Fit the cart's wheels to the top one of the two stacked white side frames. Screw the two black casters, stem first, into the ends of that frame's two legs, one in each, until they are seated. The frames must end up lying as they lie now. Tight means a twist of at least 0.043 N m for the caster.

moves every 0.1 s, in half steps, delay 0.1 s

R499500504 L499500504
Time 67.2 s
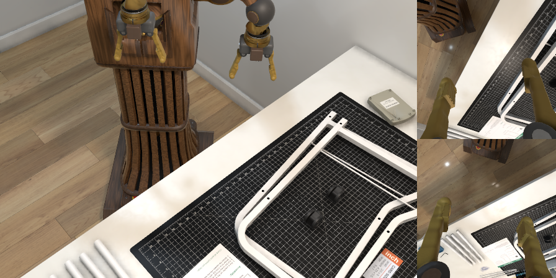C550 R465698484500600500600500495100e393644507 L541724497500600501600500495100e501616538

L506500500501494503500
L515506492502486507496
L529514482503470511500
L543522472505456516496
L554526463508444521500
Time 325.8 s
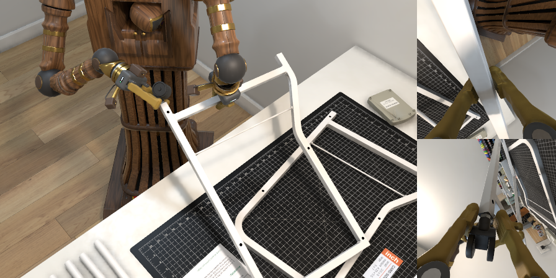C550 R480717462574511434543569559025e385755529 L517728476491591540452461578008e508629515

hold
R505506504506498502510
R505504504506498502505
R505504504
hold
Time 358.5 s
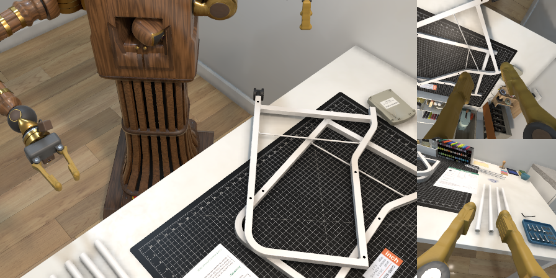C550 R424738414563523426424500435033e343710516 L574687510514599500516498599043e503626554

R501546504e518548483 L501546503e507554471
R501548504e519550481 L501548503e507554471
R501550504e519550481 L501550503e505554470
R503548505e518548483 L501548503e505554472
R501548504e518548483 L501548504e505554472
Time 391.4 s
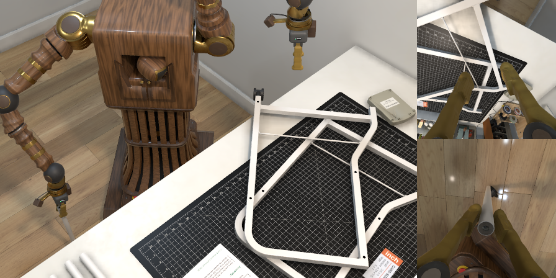C550 R372889486492599488447506584018e343773526 L574720510514599500516498599043e503662554

R496496505500522500500
R496496505500520500500
R496496507499518502500
R497496516499516502500
R499498529500512500500
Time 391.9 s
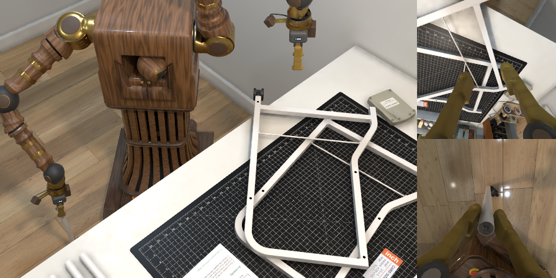C550 R371888487490599489461506592018e343774527 L574720510514599500516498599043e503662554

R498498546500508500500
R499498556
R499498563
R500498565
R500498565
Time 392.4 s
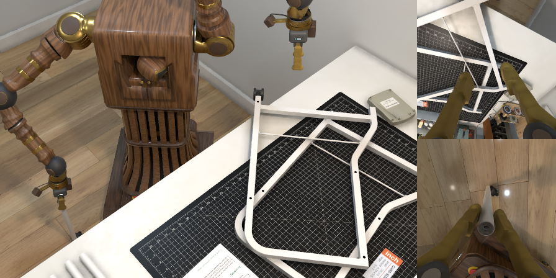C550 R370888495489599489467507594018e339774532 L574720510514599500516498599043e503662554

R498498565
R499498563
R499498561
R500498551
R499498542
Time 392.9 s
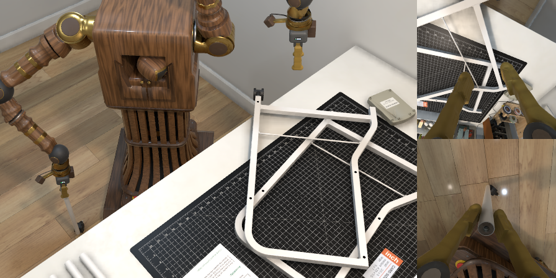C550 R370888509489599489467507594018e335774539 L574720510514599500516498599043e503662553

R500498525502500501500
hold
hold
hold
hold
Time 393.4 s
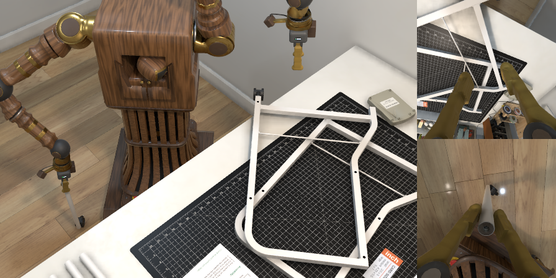C550 R370888514489599490467506594018e334774541 L574720510514599500516498599043e503662554

R499498515
R500498527
R500500546501500498500
R502500558
R501498563
R501498568
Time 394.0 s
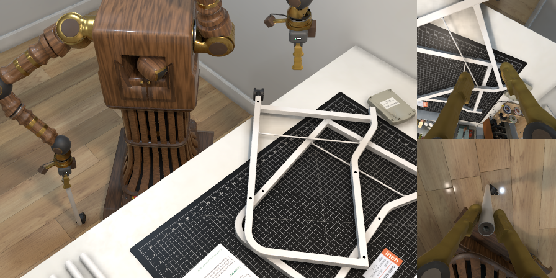C550 R370888520490599490467506594018e333774544 L574720510514599500516498599043e503662554

R501498570
R500500571503500499500
R500500571
R499500569
R501498570
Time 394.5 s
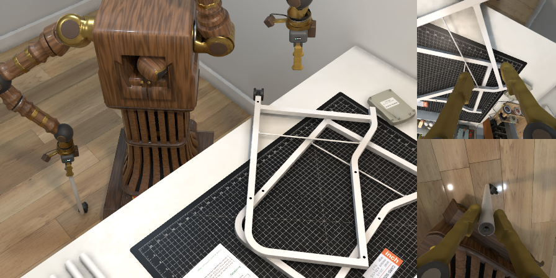C550 R370888535491599491467506594018e330774551 L574720510514599500516498599043e503662553

R500498565
R501498555
R501500542503500499500
R500500525
hold
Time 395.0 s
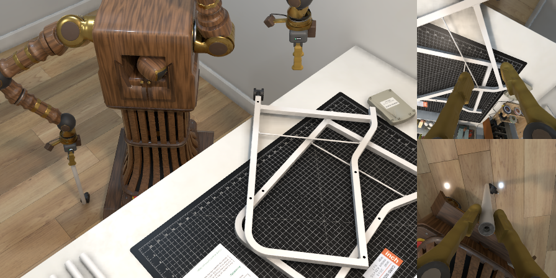C550 R370888548491599491467505594018e329774556 L574720510514599500516498599043e503662553

R501498504
hold
hold
hold
hold
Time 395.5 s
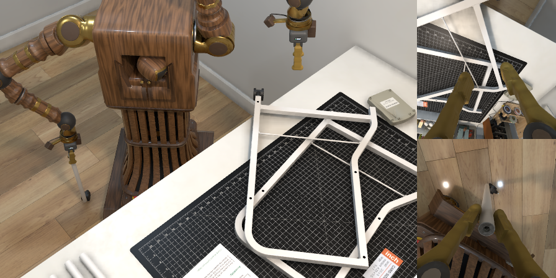C550 R370888550491599492467505594018e329774557 L574720510514599500516498599043e503662554

R499498497
R499498489
R497496476
R498494466
R498484455500498500500
R497472451500496500500
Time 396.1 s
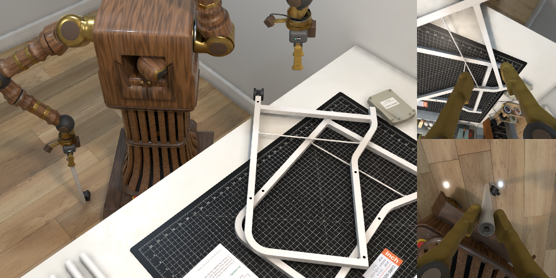C550 R370888545491599493467504594018e329774555 L574720510514599500516498599043e503662554

R496450446500490500500
R498432442500484500500
R501412437498482499500
R509402434496482499500
R516394430496482499500e485450499
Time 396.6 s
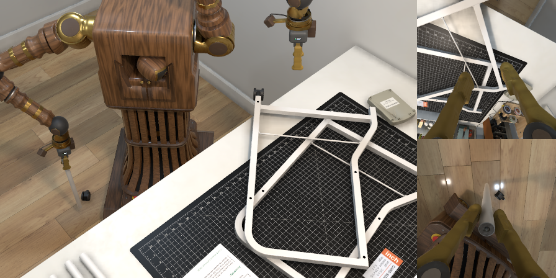C550 R369874532492599492458504591018e326765553 L574720510514599500516498599043e503662554

R524392426496484499500
R530388421494486498500
R532388420494488498500
R533390423495488496500
R533392424495488496500
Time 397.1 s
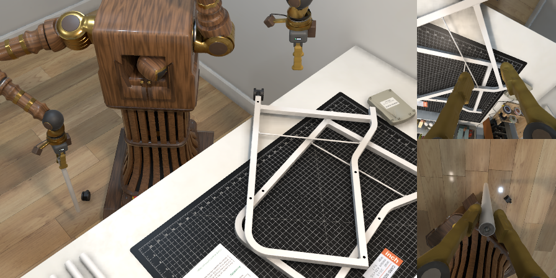C550 R376847513495599489447507585018e323753552 L574720510514599500516498599043e503661553

R533392424493488496500
R533388423493488496500
R534386421493486496500
R534384421495486496500e520474444
R535384423493488496500
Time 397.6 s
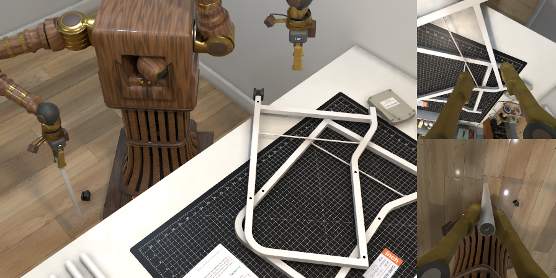C550 R383825497499599485440511579018e324746548 L574720510514599500516498599043e503661553

R536380428492492493500
R535376436488494492500
R535372444485496489500
R534374452485498489500
R535374457483500486500
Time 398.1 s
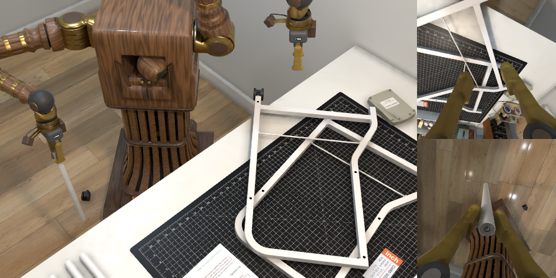C550 R390798481505597478436521574018e326738540 L574720510514599500516498599043e503661554

R534372459483500486500e519470468
R531368457482500486500
R521366463480498485500
R507372471478498482500
R501410484
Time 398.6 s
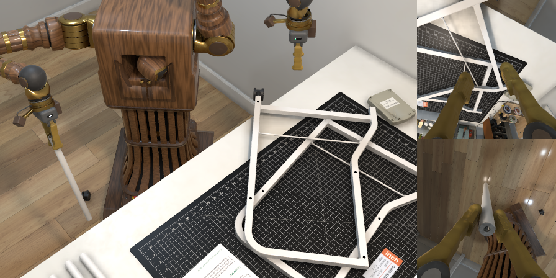C550 R397767471517592464439538570018e328728538 L574720510514599500516498599043e503661553

R498454493492498493500
hold
R499496502498500499500
hold
R497490503496500499500
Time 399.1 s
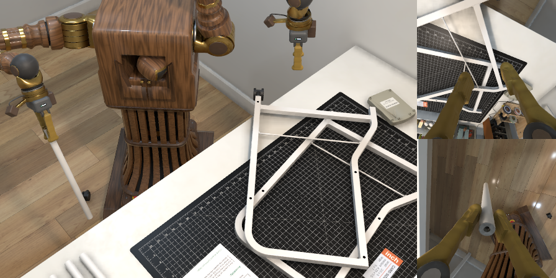C550 R396761470520590461440543568018e327727540 L574720510514599500516498599043e503661553

R486452498488498492500
R472406495480496485500
R458374493473494481500
R454366493469494479500
R456382492469494477500
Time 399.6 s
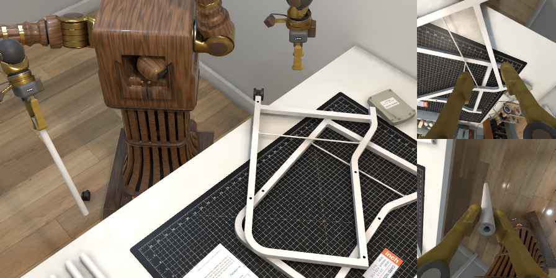C550 R391745469528583451443555560018e325726546 L574720510514599500516498599043e503661553

R463402492469496477500
R469432486469500473500
R475458479468504469500
R485484474469506465500
R493504470469506465500
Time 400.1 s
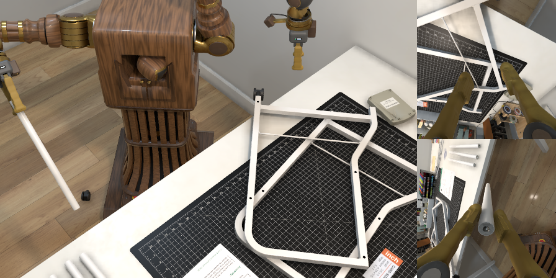C550 R383728465543561434456578544018e321729557 L574720510514599500516498599043e503661553

R508520463473504468500
R520534456474504471500
R538546447476502476500
R548554442477502480500
R555556440480500483500e511518428
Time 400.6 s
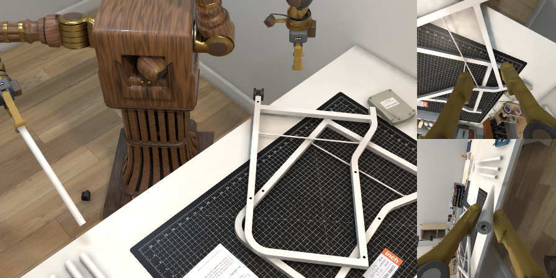C550 R387734455552535422477594527018e320735563 L574720510514599500516498599043e503661553

R555558440482500484500
R557558441482500484500
R560560444482498484500
R560558444482498486500
R558554445483500486500
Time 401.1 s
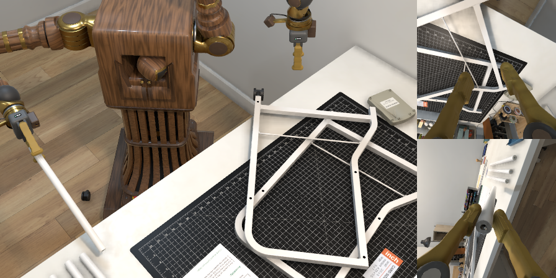C550 R399747440556517419489599513018e322740550 L574720510514599500516498599043e503661554

R553550446487502487500
R550546449489502488500
R550544449489500488500
R550542451489500490500
R548540450490502491500
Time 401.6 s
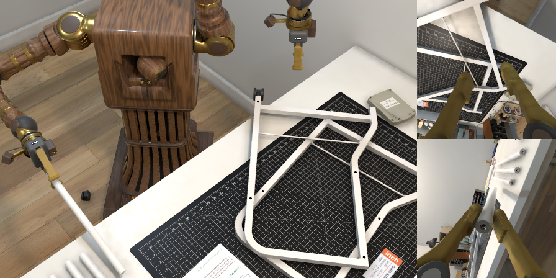C550 R410758428557504418497600503018e331758536 L574720510514599500516498599043e503661554

R545538453490502491500
R543536457490500491500
R540534462492500493500
R532524473494500494500
R523516482
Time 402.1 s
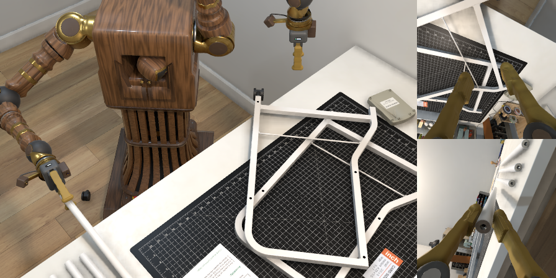C550 R419766417557495418503600496018e343774527 L574720510514599500516498599043e503661554

hold
hold
R501498503
hold
hold
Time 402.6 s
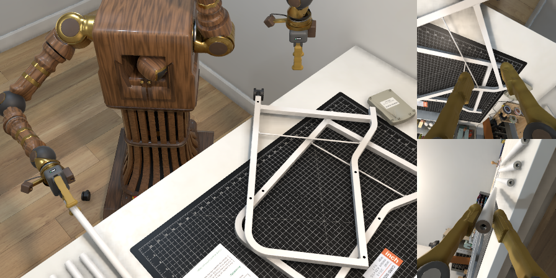C550 R421768415557494418504600495018e347778525 L574720510514599500516498599043e503661554

hold
R505498497497500497500
R511500491
R519504485
R523504482
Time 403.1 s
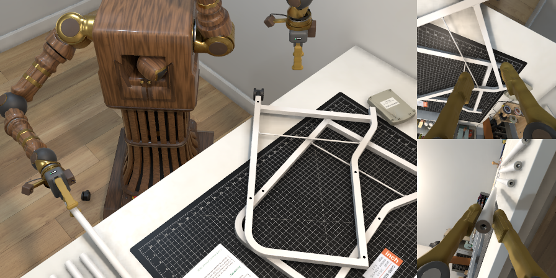C550 R422769414557493418505600495018e349778524 L574720510514599500516498599043e503661554

R523508482500502500500
R520512483
R513520492501502503500
R507526498503502503500
R501530503505502504500
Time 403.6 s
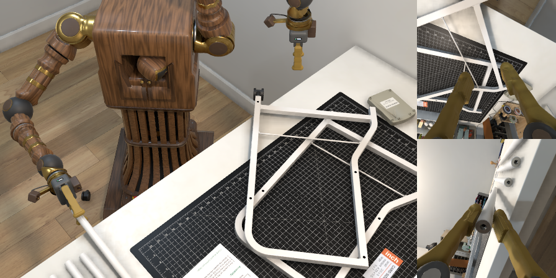C550 R426772410556494417504600495018e354780521 L574720510514599500516498599043e503661554

R501532503505502504500
R501526503
R501520504503500503500
R501512504
R501508504
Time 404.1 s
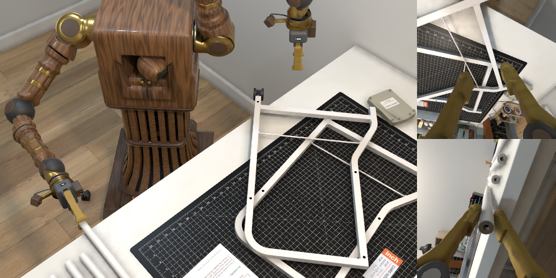C550 R426778410555497417502600498018e355782521 L574720510514599500516498599043e503661554

hold
R501502504500500500527
hold
hold
hold
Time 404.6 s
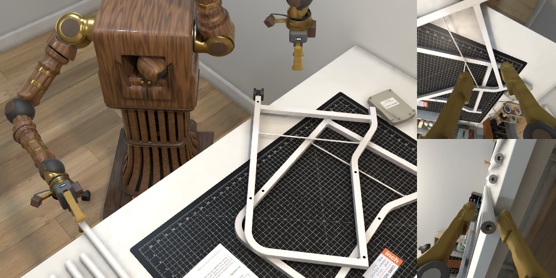C550 R426779410555498417501600498043e355782521 L574720510514599500516498599043e503661554

hold
R497498510
R489498520
R477498532
R467498542
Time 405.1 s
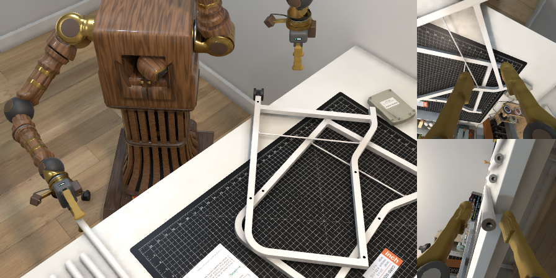C550 R425779411555498417501600498045e354782522 L574720510514599500516498599043e503661554

R462498545499500504500
R465498543494498511500
R474498534484494529500
R484496522473490544500
R494496513464488558500
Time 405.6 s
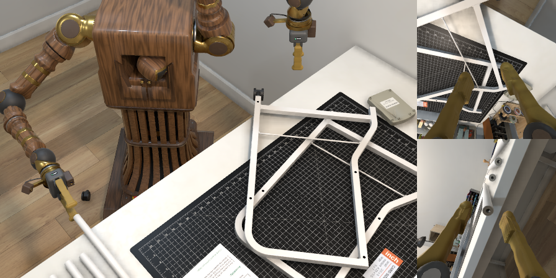C550 R417778419557499418491599493045e345780530 L574720510514599500516498599043e503661553

R496496507462488565500
R498496506459486569500
R496494505458486571500
R498496506458486571500
R498494506460486571500
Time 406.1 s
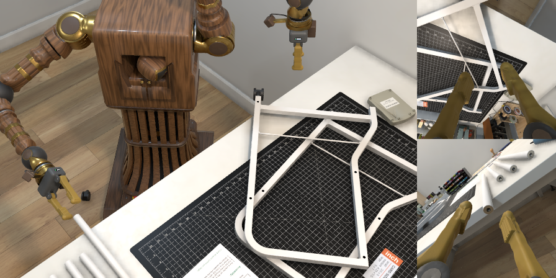C550 R417778420564506423447575462045e340768528 L574720510514599500516498599043e503661554

R498496506461486567500
R496496505462488565500
R497496503463488564500
R497494503465488562500
R499496504471490551500
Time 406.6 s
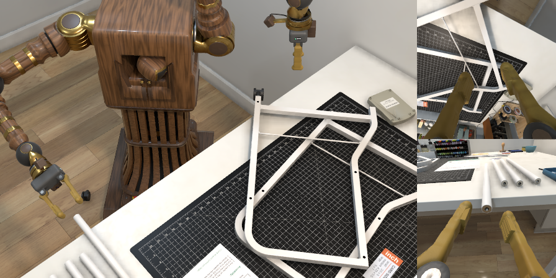C550 R416777421565517426425525439045e337754525 L574720510514599500516498599043e503661554

R499496504479492537500
R499498504489496522500
hold
hold
hold
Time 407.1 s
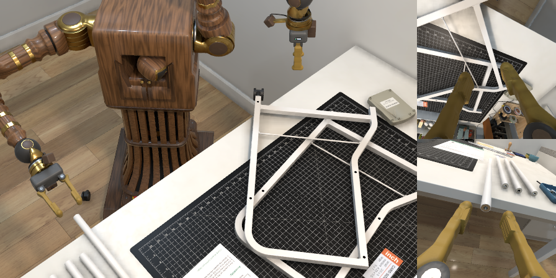C550 R415777421564522426425500434045e337746523 L574720510514599500516498599043e503661554

R506498496
R512498489500500500497
R521500480
R528500473500500500497
R533500469
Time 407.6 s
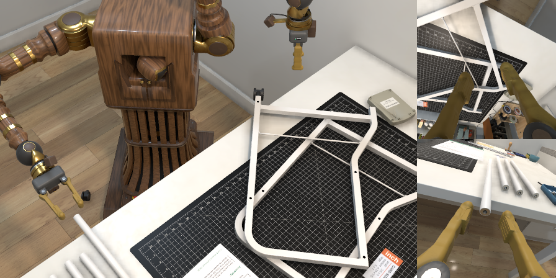C550 R418777418564522427425500434040e338746521 L574720510514599500516498599043e503661554

R533500469
R528500473
R519500481500500500500
R512500489
R508500496
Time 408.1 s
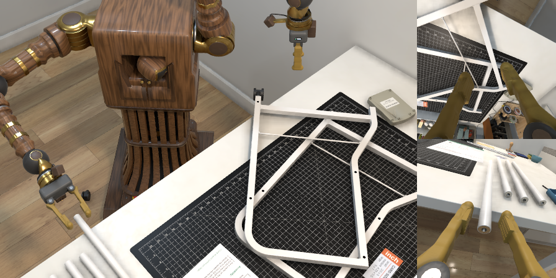C550 R424778411564522427425501434040e345747514 L574720510514599500516498599043e503661554

R504498499
hold
hold
R501498504499500502460
hold
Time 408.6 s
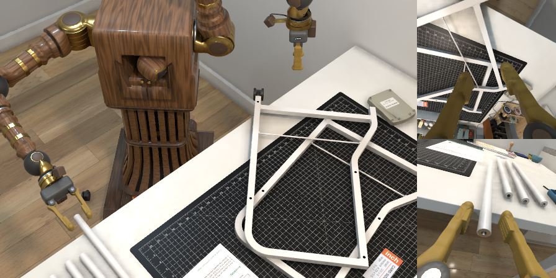C550 R425778411564522427425501434040e346747513 L574720510514599500516498599043e503661554

hold
hold
hold
hold
hold
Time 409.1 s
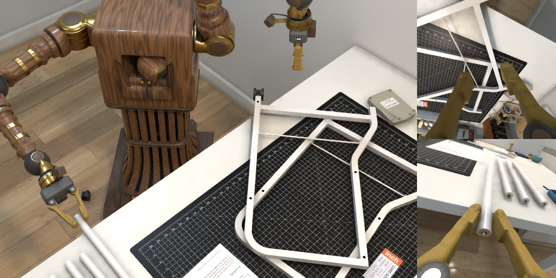C550 R425778411564523427425500434018e346746513 L574720510514599500516498599043e503661554

hold
R506496496
R512496489
R522496478
R531496470
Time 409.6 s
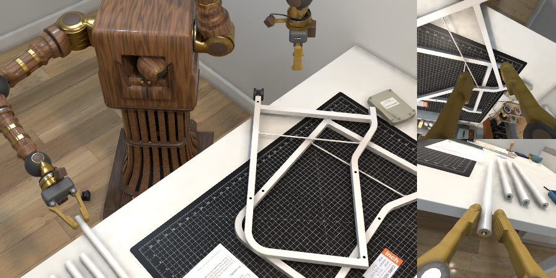C550 R426778409564523427425500434018e347746513 L574720510514599500516498599043e503661554

R537496464
R540496460
R541496457
R541496457498502499500
R543496457
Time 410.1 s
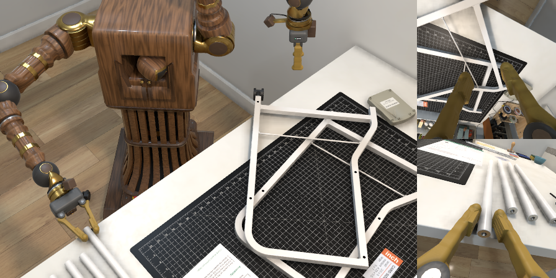C550 R434778400564523427425500434017e357747505 L574720510514599500516498599043e503661554

R541498459
R530496472
R520494483
R511496493
R504494499500500500512
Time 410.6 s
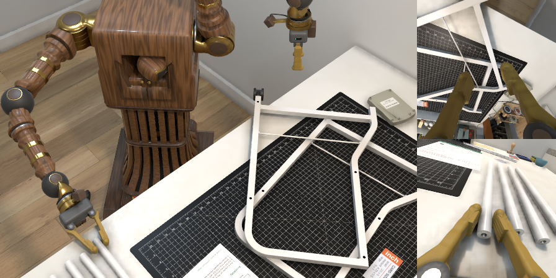C550 R441778392564522426424500434018e369748499 L574720510514599500516498599043e503661554

hold
hold
R500498506
R498498508
R491494514
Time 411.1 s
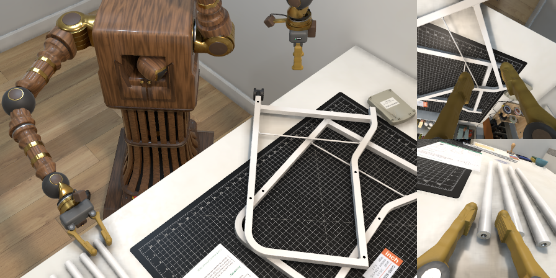C550 R441778392564523427425500434030e370748499 L574720510514599500516498599043e503661554

R484490522
R474486534
R470486541
R471484539
R475486532500500500500
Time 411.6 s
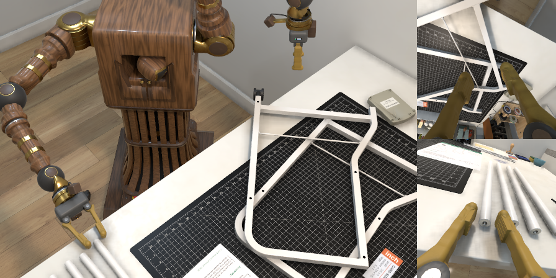C550 R437776397564522426424500435030e363746502 L574720510514599500516498599043e503661554

R485490520
hold
hold
hold
hold
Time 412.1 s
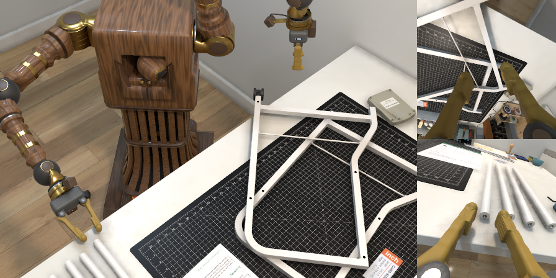C550 R434775400564523426424500435030e358744505 L574720510514599500516498599043e503661554

hold
R488498517
R472500533500500500505
R449504555
R432506575500500500509
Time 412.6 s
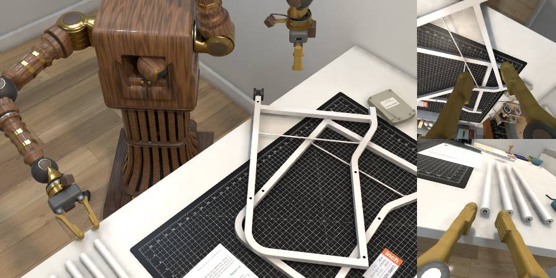C550 R431775403564523426424500435034e355744506 L574720510514599500516498599043e503661554

R419508589
R409508599500500500503
R409508601
R409510599500498500503
R411520599501492504500
